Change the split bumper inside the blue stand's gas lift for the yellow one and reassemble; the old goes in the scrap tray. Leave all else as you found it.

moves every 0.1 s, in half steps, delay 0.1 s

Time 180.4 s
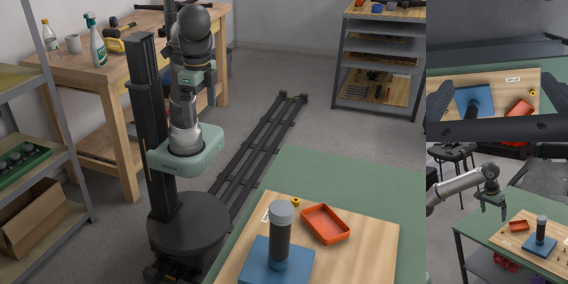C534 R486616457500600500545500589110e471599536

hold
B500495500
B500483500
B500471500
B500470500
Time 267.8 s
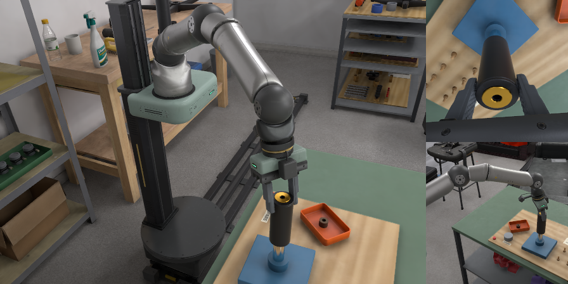C534 R529646401509598480592500540049e493569495

R500540500
R500530500
R500524500
R500520500
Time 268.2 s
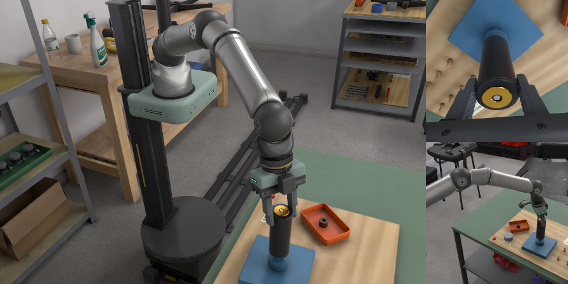C534 R529655401509598480592500540049e493572494

R500512500
hold
hold
R500502500500500500517
hold
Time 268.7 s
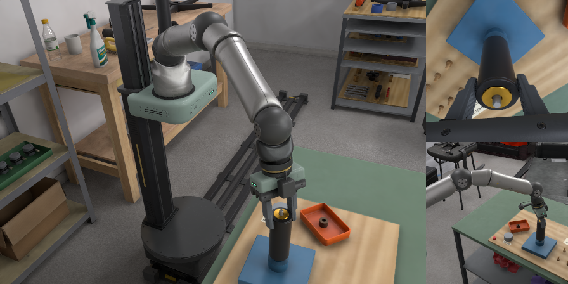C534 R530657401509598480592500540049e494573493

hold
hold
R500492500
R500476500
R500456500
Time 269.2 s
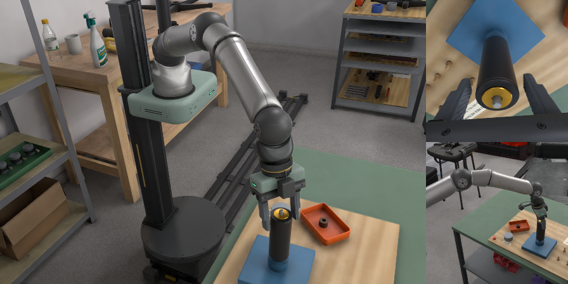C534 R530656401509598480592500540066e494573493

R500442500
R501444512
R501462533
R506480560
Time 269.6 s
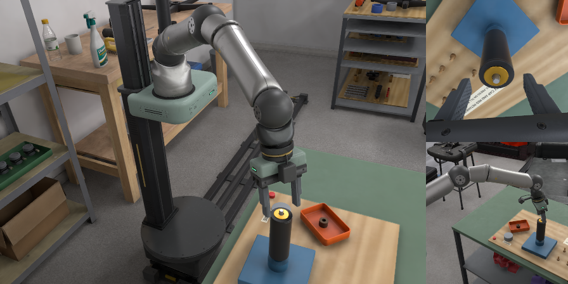C534 R530645402509598480592500540066e493568496

R508496586502500501500
R508508605502500501469
R507518609
R509528609502500501500
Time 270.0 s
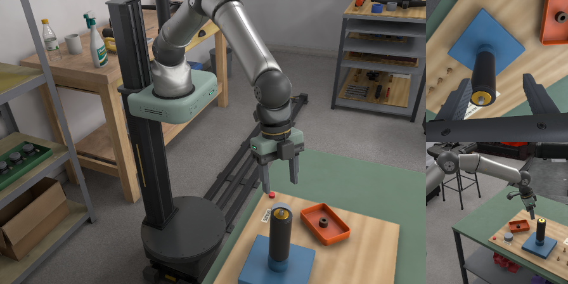C534 R531644419508598481592500540051e494552508

R509536607
R508546603502500501500
R507552599
R509562590502500501500
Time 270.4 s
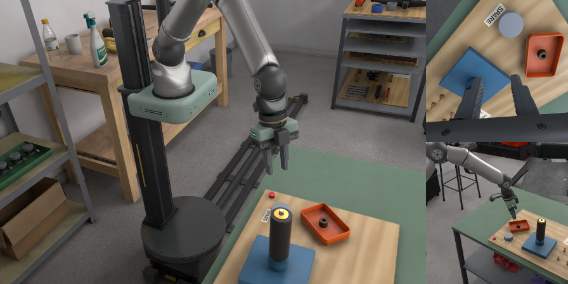C534 R533652443508598482592500540035e495542520

R509570584
R507580574504500501500
R505590565
R503598549
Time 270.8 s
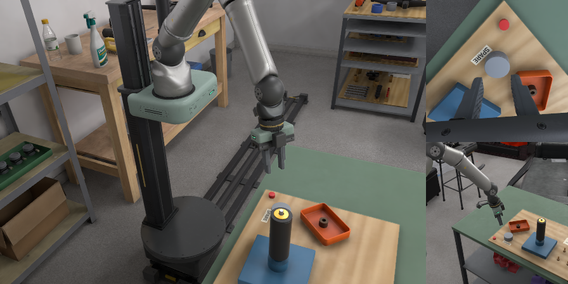C534 R535667462507598483592500540035e500542524

R504598534
R503584520502500500500
R500558510
R499532502
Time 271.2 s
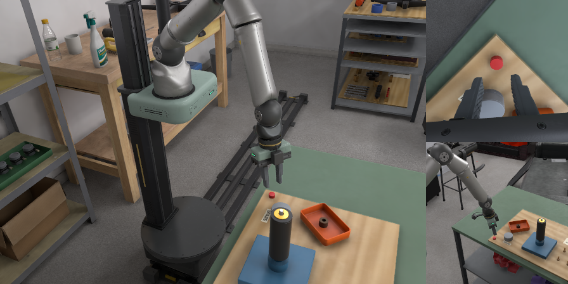C534 R536689470507599485592500540035e508553517

hold
hold
hold
hold
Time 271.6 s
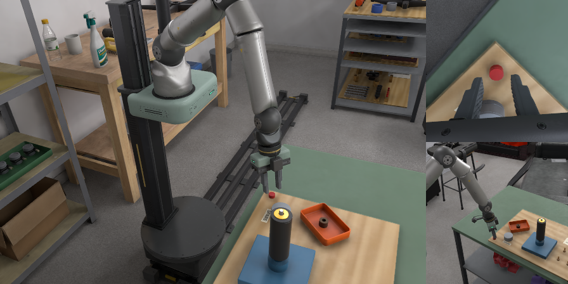C534 R535692470507599485592500540035e509555517

R500512500
R500524500
R500530500
R500526500
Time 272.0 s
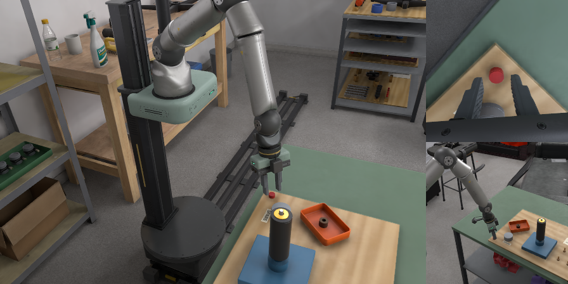C534 R536694470507599485592500540035e509556515

R500516500
R500506500
hold
R500500500500500502476
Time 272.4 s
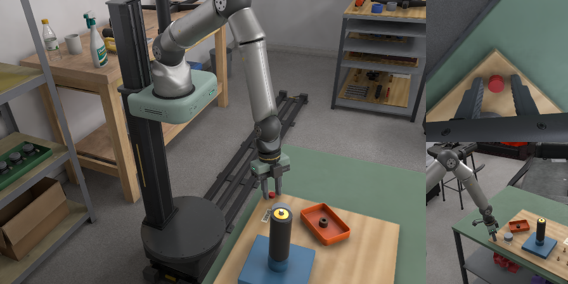C534 R536698470507599485592500540035e510559514

hold
R500500500500500500500
hold
hold
